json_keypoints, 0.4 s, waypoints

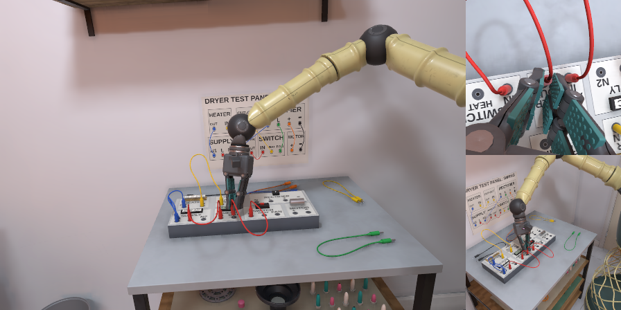R 752 9 85, -12 34 -93, 94 33 0, 11. Camera 176 597 499, 66 -68 -30, -73 -68 -6
{"arm": {"points": [766.4, -31.4, 197.1, 737.7, 4.2, 85.1, 766.8, 14.3, 85.0]}}

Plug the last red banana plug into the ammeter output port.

{"arm": {"points": [756.2, -5.2, 210.4, 742.6, 3.3, 91.0, 761.8, 10.1, 91.1]}}
